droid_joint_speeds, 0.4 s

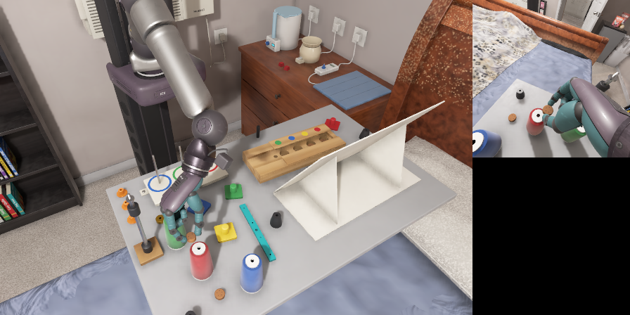R joints 26 51 15 74 113 -50 -47, 667 -288 138, 38 -7 -92, -17 -98 0, 9, tips 15 30 124, 15 63 125, 7 44 67, -10 41 59, -22 40 54. Torso joints 700. Base. Camera 1052 -483 754, -55 48 -68, 66 75 -1

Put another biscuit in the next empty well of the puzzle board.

[-0.40, -0.16, -0.05, 0.39, -0.04, -0.12, 0.52, 1.00, 0.000, 0.000, 0.000, 0.000, 0.000, 0.000, 0.000, 0.000, 0.000, 0.000, 0.000, 0.000, 0.000, 0.000, 0.000, -0.001, 0.000, 0.000, 0.000]
